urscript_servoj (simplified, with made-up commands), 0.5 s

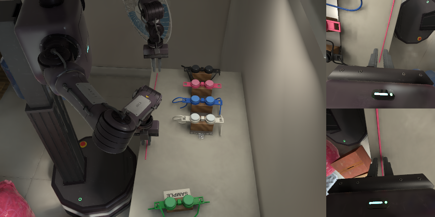R joints 88 61 -122 125 -61 -20 69, 318 -238 28, 1 0 -100, 99 -17 1, 14. L joints 105 37 -120 117 -59 2 70, 406 112 115, 1 -12 -99, -99 11 -3, 14. Torso joints 760. Base. Camera 304 -945 1057, 8 65 -76, 99 -13 -1
right: servoj([1.5359, 1.0586, -2.1377, 2.1768, -1.0695, -0.3504, 1.2078])
right: rq_move(222)
left: servoj([1.8269, 0.6533, -2.0995, 2.0351, -1.0280, 0.0347, 1.2195])
left: rq_move(223)
set_torso([0.760])
set_base([0.000, 0.000, 0.0000])

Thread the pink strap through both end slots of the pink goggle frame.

right: servoj([1.5506, 1.0666, -2.1322, 2.1933, -1.0877, -0.3433, 1.2192])
left: servoj([1.6628, 0.5642, -2.1789, 1.9069, -1.0109, -0.0996, 1.0545])
set_torso([0.753])
set_base([0.000, 0.000, 0.0001])
